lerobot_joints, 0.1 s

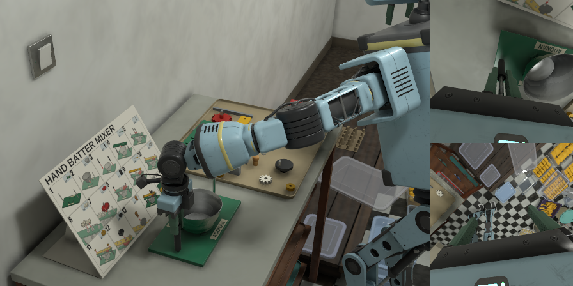R joints 11 126 26 117 126 -83 37, 383 -347 346, 0 0 -100, 0 -100 0, 110. L joints 81 104 -87 63 -70 70 -16, 196 806 100, -1 0 -100, 47 -88 0, 17. Torso joints 442. Base. Camera -730 1453 1067, 65 -54 -53, -64 -77 1
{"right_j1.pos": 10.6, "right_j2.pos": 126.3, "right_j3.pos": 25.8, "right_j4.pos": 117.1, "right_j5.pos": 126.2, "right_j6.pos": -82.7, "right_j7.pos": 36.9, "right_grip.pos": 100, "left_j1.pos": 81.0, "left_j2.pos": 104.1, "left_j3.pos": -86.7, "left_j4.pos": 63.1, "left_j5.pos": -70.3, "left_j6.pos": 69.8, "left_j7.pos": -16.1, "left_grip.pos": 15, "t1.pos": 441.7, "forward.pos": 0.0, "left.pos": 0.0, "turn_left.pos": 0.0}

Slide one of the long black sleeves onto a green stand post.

{"right_j1.pos": 10.6, "right_j2.pos": 126.3, "right_j3.pos": 25.8, "right_j4.pos": 117.1, "right_j5.pos": 126.2, "right_j6.pos": -82.7, "right_j7.pos": 36.9, "right_grip.pos": 100, "left_j1.pos": 80.6, "left_j2.pos": 103.5, "left_j3.pos": -88.1, "left_j4.pos": 62.8, "left_j5.pos": -69.4, "left_j6.pos": 68.1, "left_j7.pos": -16.4, "left_grip.pos": 9, "t1.pos": 441.7, "forward.pos": 0.2, "left.pos": 0.0, "turn_left.pos": 0.0}
